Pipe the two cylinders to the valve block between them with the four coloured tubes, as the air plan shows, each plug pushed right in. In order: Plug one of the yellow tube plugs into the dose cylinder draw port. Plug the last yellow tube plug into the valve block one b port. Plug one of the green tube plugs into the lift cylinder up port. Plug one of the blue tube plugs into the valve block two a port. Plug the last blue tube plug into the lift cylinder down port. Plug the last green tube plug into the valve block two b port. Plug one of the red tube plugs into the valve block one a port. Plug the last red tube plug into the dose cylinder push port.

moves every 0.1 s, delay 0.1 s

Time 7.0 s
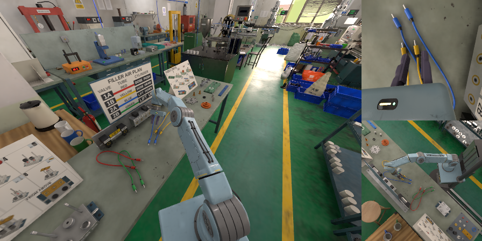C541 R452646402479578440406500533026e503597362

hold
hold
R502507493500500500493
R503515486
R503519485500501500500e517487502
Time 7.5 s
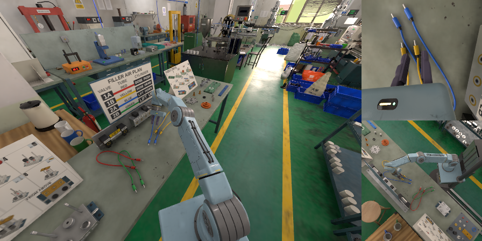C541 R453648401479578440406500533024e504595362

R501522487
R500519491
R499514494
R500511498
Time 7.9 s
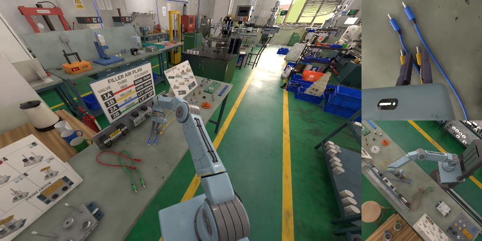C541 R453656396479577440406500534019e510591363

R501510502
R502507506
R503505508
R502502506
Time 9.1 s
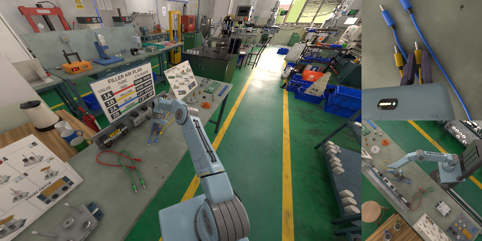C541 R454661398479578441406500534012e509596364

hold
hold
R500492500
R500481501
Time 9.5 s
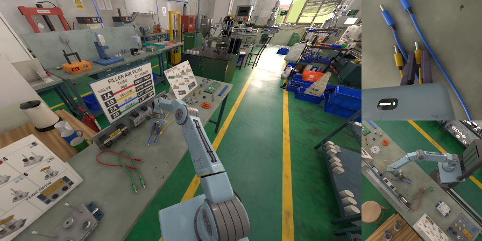C541 R454661398479577440406500534012e509596364

R501467501
R502458503501502501500
R504454511502508503500
R508459521502514505500
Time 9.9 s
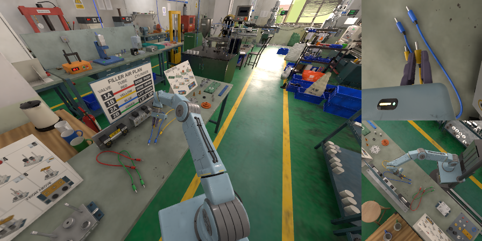C541 R455646399476578442407499536012e510589362

R512472532503520508500
R514485539506525510500
R515495542507527510500
R515499542508528509500e536492501
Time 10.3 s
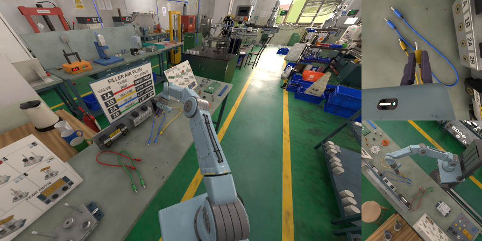C541 R460635413451577459424485563012e519583362

R516501544510529508500
R517501543511528507500
R516502542511528506500
R517502542511529505500
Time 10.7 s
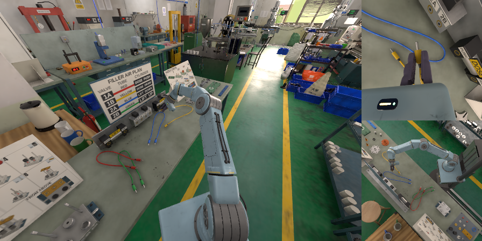C541 R467635432433574495458468585012e532580362

R517502541511528503500
R518502542512528502500
R517502542513528501500
R518502542513529500500
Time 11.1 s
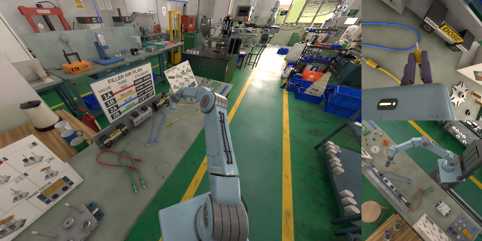C541 R474636450435568535496452588012e537577360

R517503542512529498500
R517504541511528497500
R515506537510525496500
R511510533509522496500
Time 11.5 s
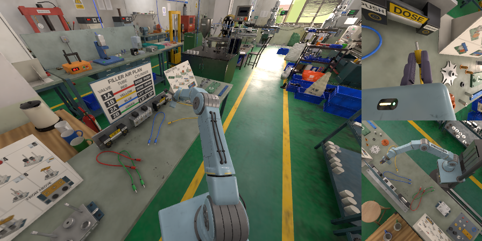C541 R482637468459561568528438573012e529577360

R503515525507516497500
R496522518504509498500
R494522510502504499500
R494517505
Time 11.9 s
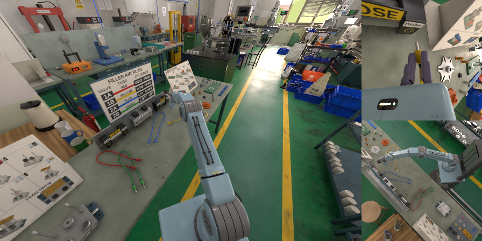C541 R483645478476556579539431561012e513586362

R496509502
R498505501
hold
hold
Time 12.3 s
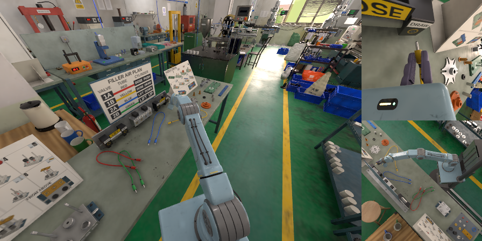C541 R481648479476556579539431560012e511592363

hold
R499501501
R497501502
R496501502
R495501502
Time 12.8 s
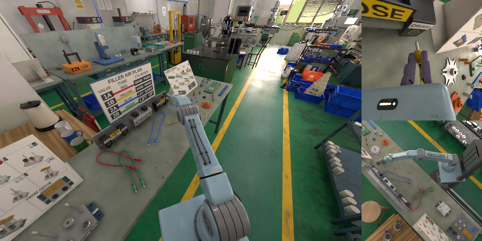C541 R480649479476556579539431561012e510593363

R495501503
R495501504
R496501503
R496501503
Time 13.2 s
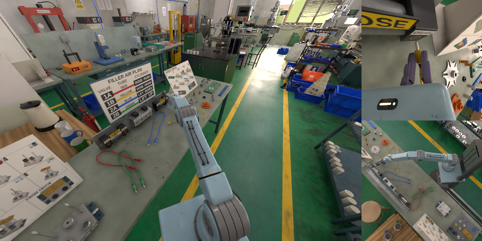C541 R478649481476556579539431561012e508596364

R495499503
R495500503
R495500503
R493500505
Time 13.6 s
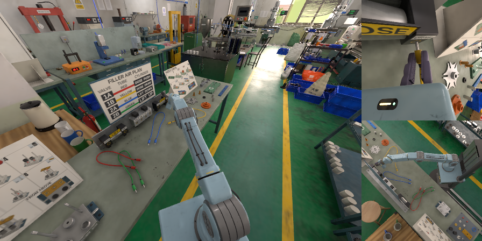C541 R477649482476556579539431561012e507599364

R491500506
R489500507
R499501500501500501500
hold
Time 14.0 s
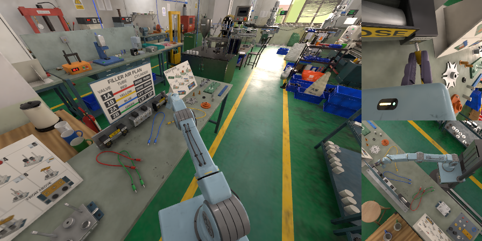C541 R476649482477557579538431561012e505602364

hold
hold
hold
hold
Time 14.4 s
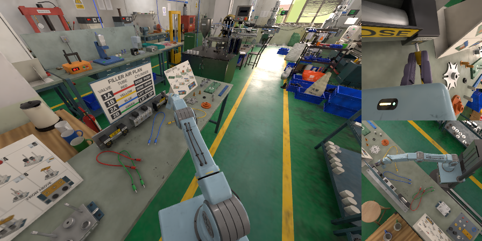C541 R476649482476557579539431561012e506600364

R499499500501500500500
R498499500
R497499501
hold
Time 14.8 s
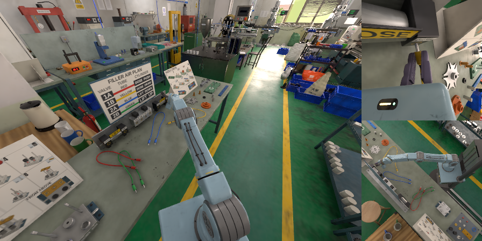C541 R476649482476556580539430560012e506600364

R498501501
hold
R498501500
hold
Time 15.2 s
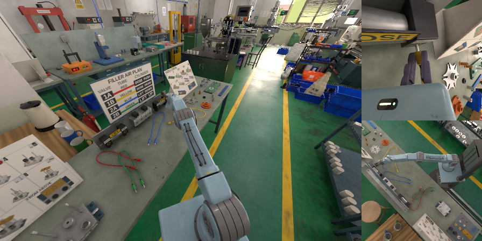C541 R475649482476556580539430560012e506601364

R498501501
R497501501
hold
hold
hold
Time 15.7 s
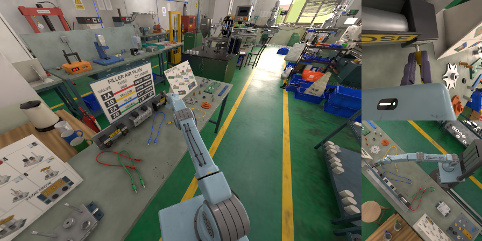C541 R475649482477556580539430560012e505601364

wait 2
R497500501
R498500502
R498502502
R497501501
R497500500
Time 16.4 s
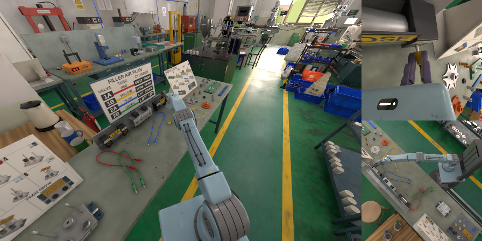C541 R475649483476556579539430561012e505602364

hold
hold
R497500501501500500500
R497501501
